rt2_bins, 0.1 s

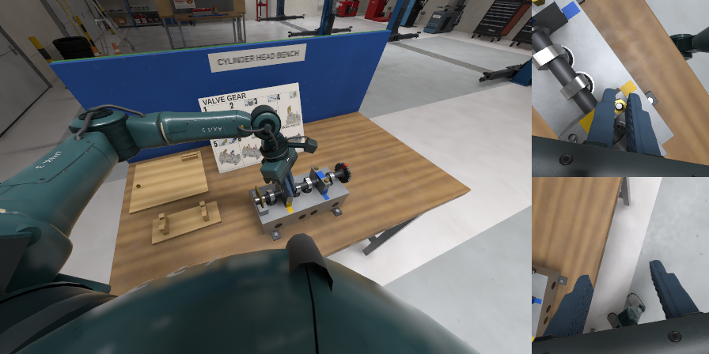R 376 -418 389, 28 -15 -95, -51 -86 -1, 58. L 419 0 165, -12 -36 -92, -96 30 0, 12. Base. Head 10 49. Camera 106 14 567, 65 12 -75, 18 -98 0

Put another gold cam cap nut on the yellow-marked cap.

0 128 128 128 128 128 128 119 128 128 128 128 127 128 192 128 128 128 128 128
